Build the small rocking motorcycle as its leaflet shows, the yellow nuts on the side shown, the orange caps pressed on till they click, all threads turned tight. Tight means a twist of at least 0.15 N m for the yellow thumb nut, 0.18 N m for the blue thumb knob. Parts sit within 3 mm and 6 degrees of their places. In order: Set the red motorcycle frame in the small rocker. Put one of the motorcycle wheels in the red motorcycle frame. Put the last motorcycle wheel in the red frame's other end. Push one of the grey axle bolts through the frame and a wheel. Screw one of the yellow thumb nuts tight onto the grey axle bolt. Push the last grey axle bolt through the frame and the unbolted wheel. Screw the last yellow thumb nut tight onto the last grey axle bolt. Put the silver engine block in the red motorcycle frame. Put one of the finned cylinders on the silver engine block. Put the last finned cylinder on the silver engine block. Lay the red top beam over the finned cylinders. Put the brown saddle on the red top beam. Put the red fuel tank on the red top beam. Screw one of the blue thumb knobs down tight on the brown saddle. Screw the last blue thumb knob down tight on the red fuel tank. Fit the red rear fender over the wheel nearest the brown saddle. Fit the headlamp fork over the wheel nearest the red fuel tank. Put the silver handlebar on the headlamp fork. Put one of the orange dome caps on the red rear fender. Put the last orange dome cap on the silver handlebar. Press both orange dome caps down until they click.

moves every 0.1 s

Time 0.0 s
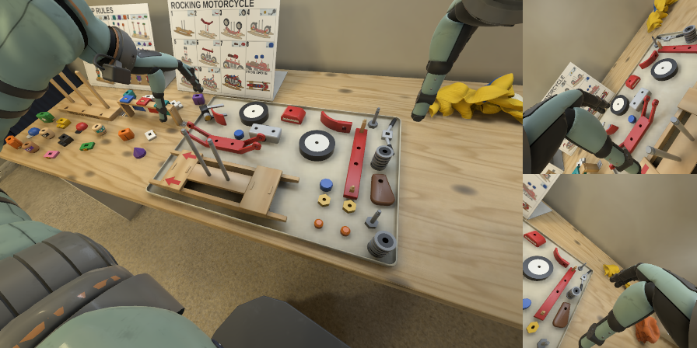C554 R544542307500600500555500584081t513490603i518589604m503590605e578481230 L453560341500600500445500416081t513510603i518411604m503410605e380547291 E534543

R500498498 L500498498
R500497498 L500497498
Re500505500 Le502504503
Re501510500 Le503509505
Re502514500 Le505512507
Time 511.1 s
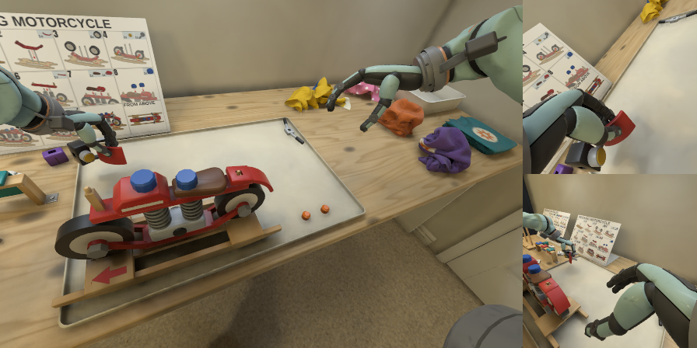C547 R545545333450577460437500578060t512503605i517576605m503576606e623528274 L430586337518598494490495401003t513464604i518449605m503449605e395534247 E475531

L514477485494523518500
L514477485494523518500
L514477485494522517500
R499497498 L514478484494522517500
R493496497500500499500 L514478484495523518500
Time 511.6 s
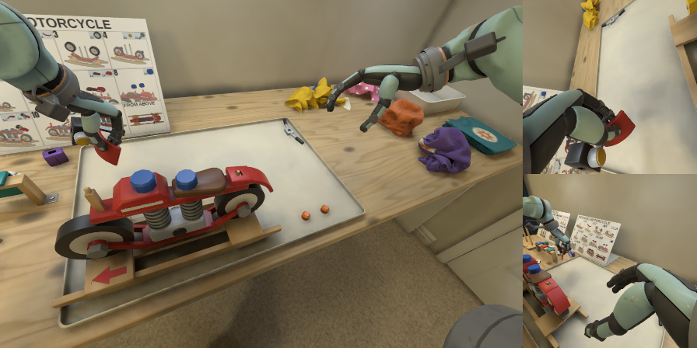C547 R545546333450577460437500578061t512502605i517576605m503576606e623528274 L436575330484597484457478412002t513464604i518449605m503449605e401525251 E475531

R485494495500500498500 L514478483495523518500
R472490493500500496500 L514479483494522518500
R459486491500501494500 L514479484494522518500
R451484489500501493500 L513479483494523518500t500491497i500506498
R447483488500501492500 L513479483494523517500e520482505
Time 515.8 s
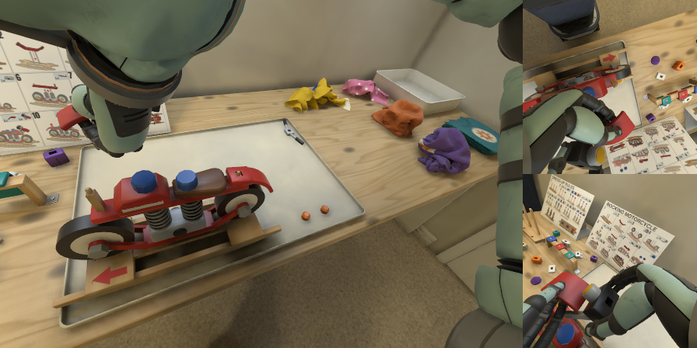C547 R468536315476588459438519576059t513503605i517575605m503575606e567499304 L458536302422525557480403515003t513465604i518450605m504449605e426494249 E475531

Rt502522500i502489501m499489501
Rt503526497i501484498m500484496
Rt502527495i501484497m500484495
Rt502527495i501484497m501485496
Rt500527495
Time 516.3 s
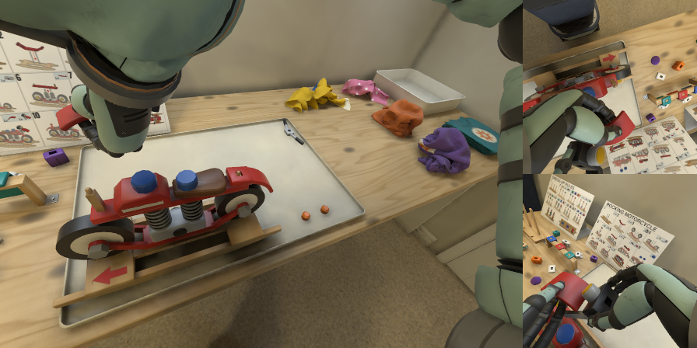C547 R469535315476588459438519576040t514513606i521565606m503566605e567499304 L458536302422525557480403515003t514465604i518450605m504449605e426494249 E475531

Rt499528495
Rm500487497
R500498498500499500500
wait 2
Lt500494498i500504499m500505498
Lt500498499i500501499m500502499
Lt500501500i500499500m500499500
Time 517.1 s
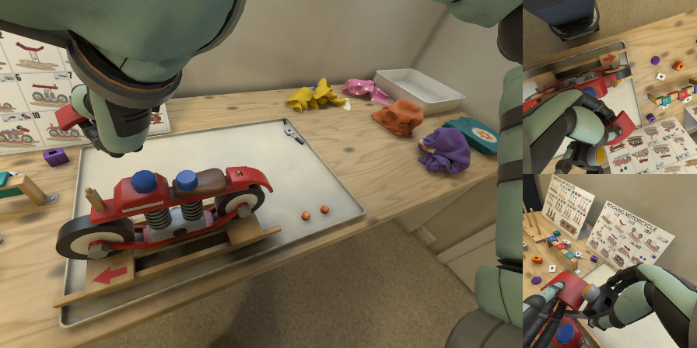C547 R469535315476588458438519576040t513513607i521565606m503566606e567499304 L458536301422525557480403515003t514465604i518450605m504449605e426494249 E475531

Lt500501500m500498500
Lt500502500i500498500m500498500
Lt500502500i500497500m500498500
Lt500508500i500494500m500495500
Lt500510500i500493500m500494500
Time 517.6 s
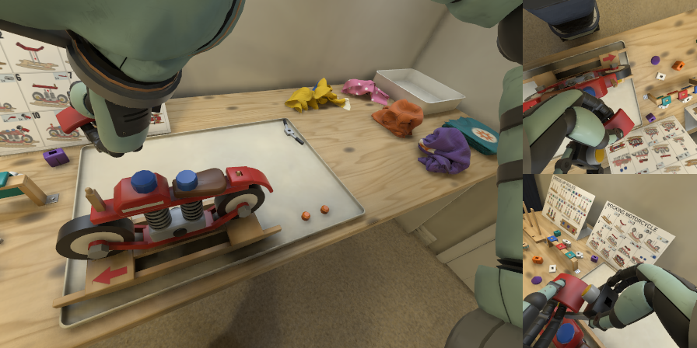C547 R469535315476588458438519576040t512513606i521565606m503566606e567499304 L458536302422525557480403515013t514470604i518444605m504445605e426494249 E475531

Lt499509500i500495500m500496500
Lt499506500i500499500m499499500
hold
hold
Lt500501501i500501501
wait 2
R497499500 L502498497
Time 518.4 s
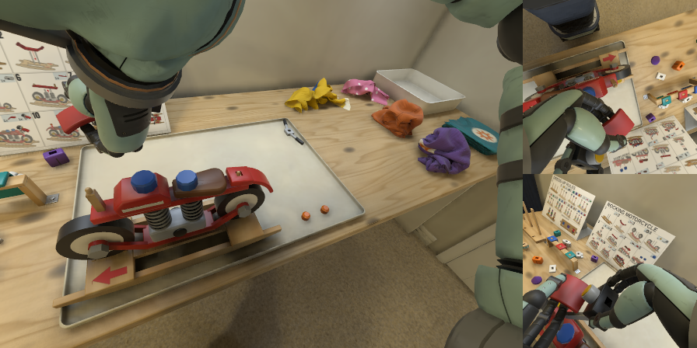C547 R469535315476588458438519576040t512513606i521565606m503566606e567499304 L458536302422525557480403515024t513478605i518442606m503442605e426494249 E475531

R494500502 L504497496
R491502505 L507496493
R488502508 L509495490
R488502507 L505495488500498500500
R490502505 L496495486500497500500
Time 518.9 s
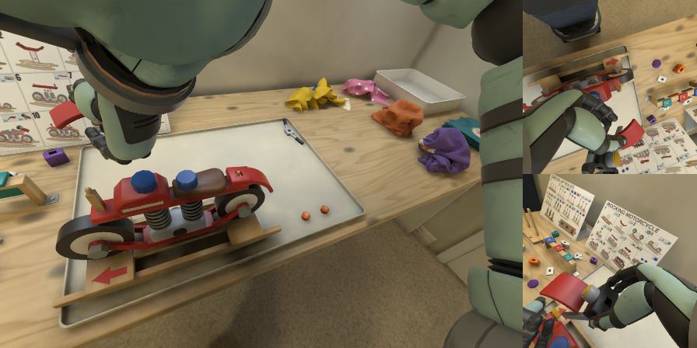C547 R463537319477588458437520576040t512513606i521565606m503566606e562501306 L461535298421525556480403515024t513478605i518443606m503442605e429491247 E475531

R493501503 L480496485500494500500
L466497484500492500500
R498499499 L456498483500490499500
L451499482500489500500
L449499483500489500500e465508478
